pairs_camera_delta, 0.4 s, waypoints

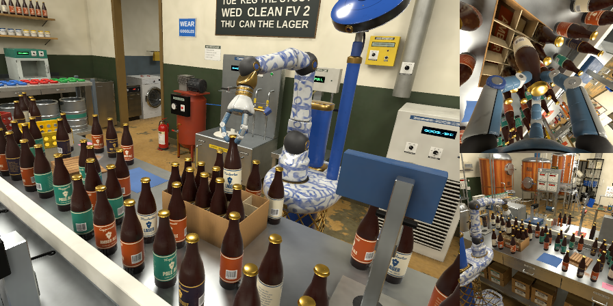R 17 -46 978, -20 98 -6, -54 -16 -83, 21, tips 0 -17 145, 14 8 146, -20 11 146. Base. Camera 632, 5 -94 -34

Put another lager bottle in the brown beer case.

position x=-3 y=+8 z=+0 rotation rx=-0.2 ry=+0.0 rz=+0.1 grip=-4 thumb thumb_x=-1 thumb_y=+26 thumb_z=-16 index index_x=-34 index_y=-17 index_z=-27 middle middle_x=+37 middle_y=-20 middle_z=-28 | base forward=+0 left=+0 turn_left=+0.0
